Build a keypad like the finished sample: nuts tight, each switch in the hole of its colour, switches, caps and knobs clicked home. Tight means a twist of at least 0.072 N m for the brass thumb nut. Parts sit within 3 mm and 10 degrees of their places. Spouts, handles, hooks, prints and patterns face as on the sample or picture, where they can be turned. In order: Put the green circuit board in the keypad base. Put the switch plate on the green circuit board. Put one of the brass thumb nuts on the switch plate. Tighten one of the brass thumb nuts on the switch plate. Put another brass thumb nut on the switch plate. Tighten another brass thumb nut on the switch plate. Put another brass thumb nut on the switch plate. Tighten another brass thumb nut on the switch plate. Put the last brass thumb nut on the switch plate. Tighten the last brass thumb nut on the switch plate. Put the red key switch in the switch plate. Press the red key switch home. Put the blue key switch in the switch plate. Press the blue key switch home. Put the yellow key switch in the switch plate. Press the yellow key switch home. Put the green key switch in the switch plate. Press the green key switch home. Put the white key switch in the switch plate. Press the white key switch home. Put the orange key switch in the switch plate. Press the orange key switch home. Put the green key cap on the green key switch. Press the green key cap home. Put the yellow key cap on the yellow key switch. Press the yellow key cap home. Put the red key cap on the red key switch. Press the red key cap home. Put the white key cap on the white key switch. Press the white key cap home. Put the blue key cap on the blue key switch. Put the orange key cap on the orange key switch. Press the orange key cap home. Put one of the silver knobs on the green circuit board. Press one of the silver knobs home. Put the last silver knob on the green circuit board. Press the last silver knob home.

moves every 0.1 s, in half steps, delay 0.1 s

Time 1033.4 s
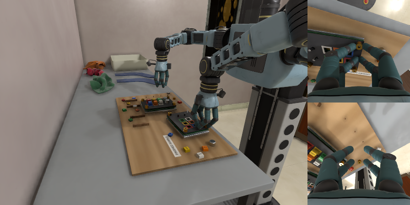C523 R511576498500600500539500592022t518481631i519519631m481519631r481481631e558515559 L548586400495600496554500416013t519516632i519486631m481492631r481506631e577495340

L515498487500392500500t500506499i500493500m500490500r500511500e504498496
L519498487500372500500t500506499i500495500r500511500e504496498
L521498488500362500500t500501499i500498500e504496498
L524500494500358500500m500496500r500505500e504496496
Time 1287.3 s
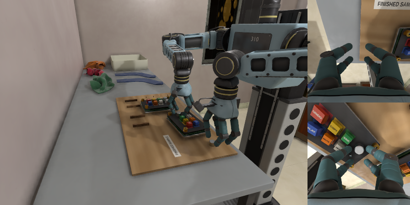C523 R530584427503600506410500543029t518477631i519522631m481522631r481478631e524521500 L549576364500600500473500596028t518522631i519478631m481478631r481522631e610509319

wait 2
R500492502
R500486504
R492476507
R483472513
R473480518
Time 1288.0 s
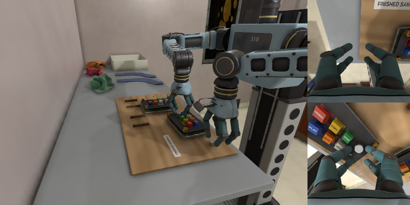C523 R529582428503600506410500543029t518477631i519522631m481522631r481478631e524519501 L549576364500600501473500596028t518522631i519478631m481478631r481522631e610509319

R469494520
R477506516
R487514509
R494518504
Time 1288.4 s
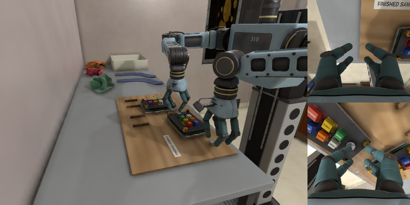C523 R525581430503600506410500543029t518477631i519522631m481522631r481478631e524519503 L549576364500600500473500596028t518522631i519478631m481478631r481522631e610509319

R498522502t501501500
R498524504 L500500502
R498524504504500502500t501502500
R496524504504500502500
